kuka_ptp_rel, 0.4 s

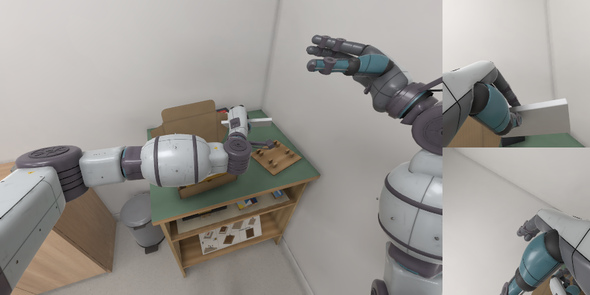R joints 26 25 19 141 58 -62 90, 541 -228 1426, 40 91 11, 91 -41 3, 119, tips 21 -14 152, 30 130 154, 6 130 155. L joints 77 23 -92 105 -20 -76 122, 754 -137 1118, 73 -38 -57, -68 -29 -67, 0, tips 17 -44 152, 25 -69 153, 9 -55 79. Torso joints 560. Base. Head -3 42. Camera 123 -5 1547, 74 -4 -67, -5 -100 0

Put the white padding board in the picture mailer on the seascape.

R: PTP_REL {A1 0.00, A2 0.00, A3 0.01, A4 -0.08, A5 0.04, A6 0.04, A7 -0.06}
L: PTP_REL {A1 -1.48, A2 11.82, A3 -3.72, A4 8.41, A5 -9.48, A6 4.05, A7 2.77}
L: SET_thumb({thumb_x 1.6, thumb_y -0.3, thumb_z -0.3})
L: SET_index({index_x 0.6, index_y -1.8, index_z 1.7})
